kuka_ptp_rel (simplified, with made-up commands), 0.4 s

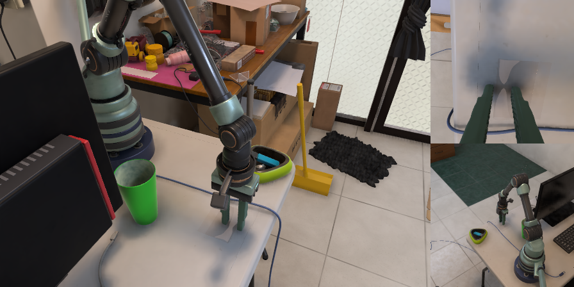R joints 59 37 110 36 -104, 200 -337 16, -2 3 -100, -70 71 4, 24. Camera 54 -721 541, 23 76 -61, 95 -31 -4

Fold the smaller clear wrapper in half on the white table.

PTP_REL {A1 0.58, A2 -4.10, A3 6.58, A4 -4.12, A5 -0.58}
GRIP(71.8)
